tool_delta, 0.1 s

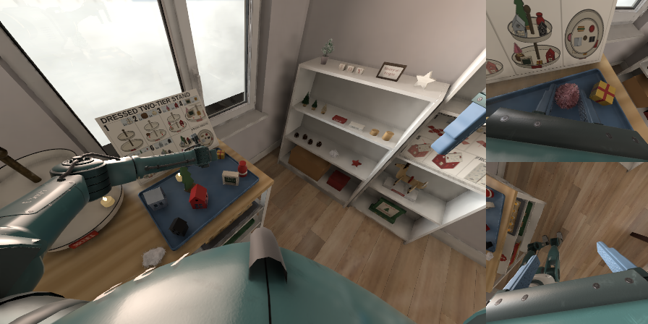R 362 156 181, 0 100 0, 99 0 -11, 110. L -180 541 555, -16 71 69, 97 -1 24, 39. Base. Head 6 46. Camera 580, 0 72 70, 100 0 0

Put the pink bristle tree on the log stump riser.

R500500500 L516499482500500500490 E500499
